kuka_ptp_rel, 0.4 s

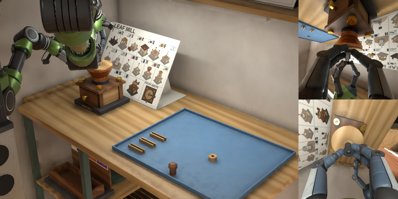R joints -49 47 66 -18 -80 -153, 557 271 238, -4 -2 -100, -95 -32 4, 17, tips 0 -18 144, 12 15 146, -12 17 146. L joints 38 -11 125 37 -62 -152, 496 326 198, 59 -57 -57, 70 71 0, 5, tips 0 13 145, 12 -7 146, -12 -11 146. Torso joints 713. Base. Camera -564 -1135 880, 64 64 -44, 70 -72 -3

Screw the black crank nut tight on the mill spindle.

R: PTP_REL {A1 -1.51, A2 10.35, A3 -20.36, A4 -13.33, A5 -17.71, A6 45.06}
R: GRIP(1.8)
R: SET_thumb({thumb_x 0.0, thumb_y -0.2, thumb_z 0.6})
R: SET_index({index_x 0.0, index_y -0.3, index_z 0.2})
R: SET_middle({middle_x 0.0, middle_y -0.3, middle_z -0.5})
L: PTP_REL {A1 -0.13, A2 0.11, A3 -0.11, A4 -0.15, A5 0.03, A6 0.12}
L: GRIP(0.0)
